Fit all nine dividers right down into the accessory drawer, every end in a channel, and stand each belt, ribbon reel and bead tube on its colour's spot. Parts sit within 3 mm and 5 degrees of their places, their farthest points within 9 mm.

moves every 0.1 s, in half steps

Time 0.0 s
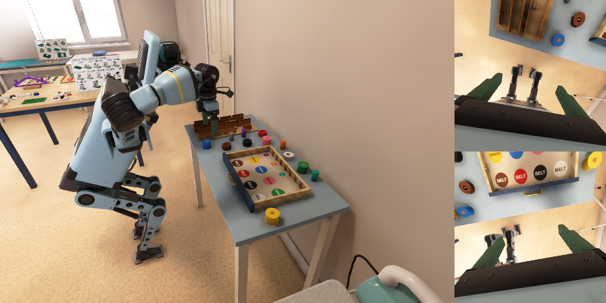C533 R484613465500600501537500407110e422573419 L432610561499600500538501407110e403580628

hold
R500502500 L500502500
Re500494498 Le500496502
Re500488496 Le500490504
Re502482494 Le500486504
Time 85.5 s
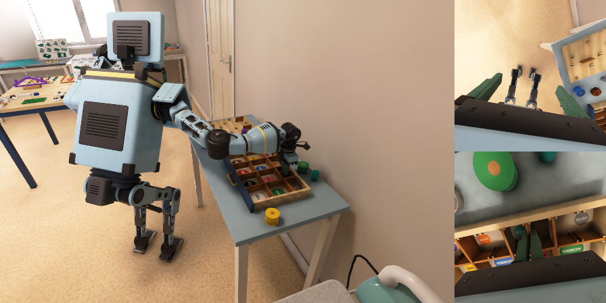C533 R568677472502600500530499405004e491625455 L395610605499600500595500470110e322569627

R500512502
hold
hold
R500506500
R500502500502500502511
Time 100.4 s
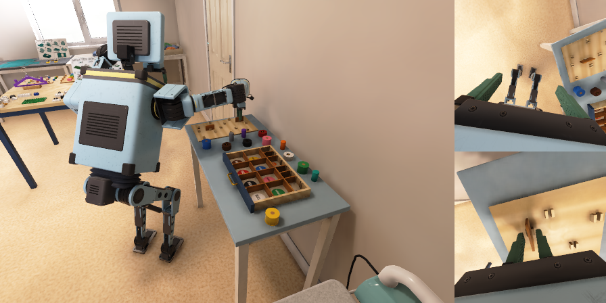C533 R520678627500600500532500405024e512606551 L395610605499600500595500470110e322569627

hold
hold
hold
hold
hold
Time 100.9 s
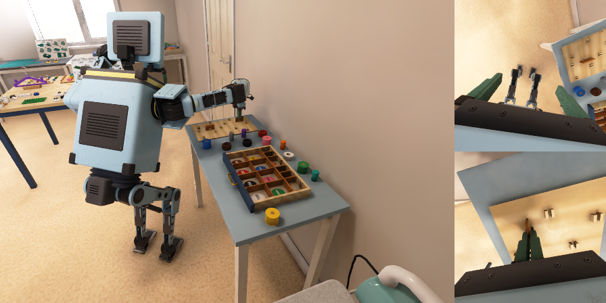C533 R520678627500600500532500405004e512606551 L395610605499600500595501470110e322569627

R500484500
R500464500
R500438498
R502422490
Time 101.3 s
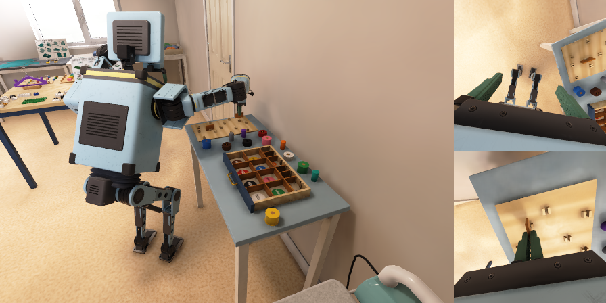C533 R520669626500600500533500405004e513603550 L395610605499600500595501470110e322569627

R509426464
R519444436
R529464412
R530480401
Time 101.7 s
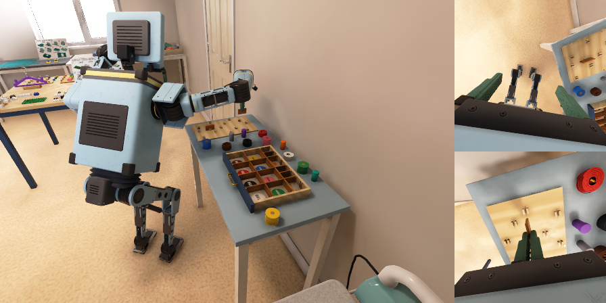C533 R524658612500600500532500405004e517598537 L395610605499600500595500470110e322569627

R530492397
R532498395
R532502393
R532502393500502500500
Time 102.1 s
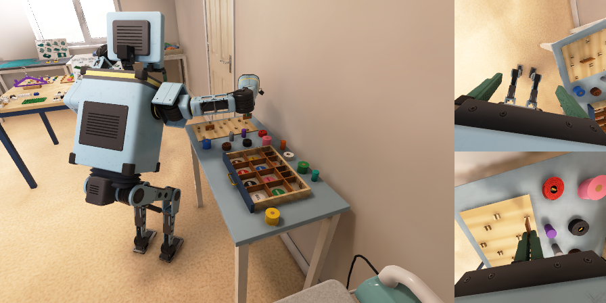C533 R531657589500600500532500405004e520602515 L395610605499600500595500470110e322569627

R530500395
R530500395
R530502395
R532502395e479538420
